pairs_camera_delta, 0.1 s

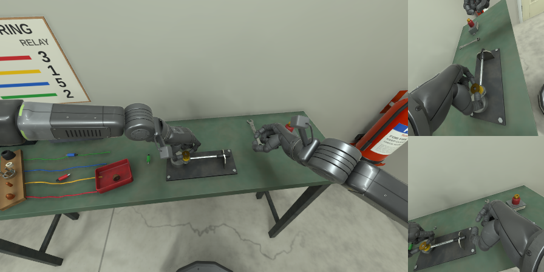R 150 15 543, -71 24 66, 37 -67 64, 5, tips 17 33 106, 18 62 108, 7 44 74, -10 41 66, -21 39 59. L -62 68 598, 0 69 72, -83 41 -38, 12, tips 17 -28 106, 18 -65 108, 6 -45 64, -10 -42 58, -22 -41 53. Head 2 45. Camera 1404, 0 -69 -72

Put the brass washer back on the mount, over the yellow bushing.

R: grip=-1 thumb thumb_x=+0 thumb_y=+0 thumb_z=+0 index index_x=+0 index_y=+0 index_z=-1 middle middle_x=+0 middle_y=+0 middle_z=+0 ring ring_x=+0 ring_y=+0 ring_z=+0 little little_x=+0 little_y=+0 little_z=+0 | L: position x=+0 y=+4 z=+5 rotation rx=+0.0 ry=+0.0 rz=-0.1 grip=-12 thumb thumb_x=+0 thumb_y=-3 thumb_z=-1 index index_x=+1 index_y=+4 index_z=-2 middle middle_x=+0 middle_y=+0 middle_z=+0 ring ring_x=+0 ring_y=+0 ring_z=+0 little little_x=+0 little_y=+0 little_z=+0 | head pan=-0.1 tilt=+0.0
